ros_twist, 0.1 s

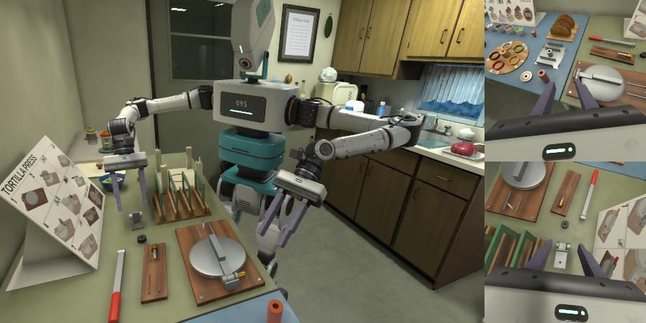R 560 -144 935, 25 44 -87, 87 -50 0, 66. L 515 328 993, 70 -14 -70, -19 -98 1, 50. Base. Camera 1017 520 1398, -80 -46 -37, -52 85 5

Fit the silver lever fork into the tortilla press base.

right_twist: {linear: {x: 0.001, y: 0.029, z: -0.080}, angular: {x: 0.00, y: 0.00, z: -0.08}}
right_gripper: {position: 0.066}
left_twist: {linear: {x: 0.000, y: 0.000, z: 0.000}, angular: {x: 0.00, y: 0.00, z: 0.00}}
left_gripper: {position: 0.050}
cmd_vel: {linear: {x: 0.000, y: 0.000}, angular: {z: 0.00}}
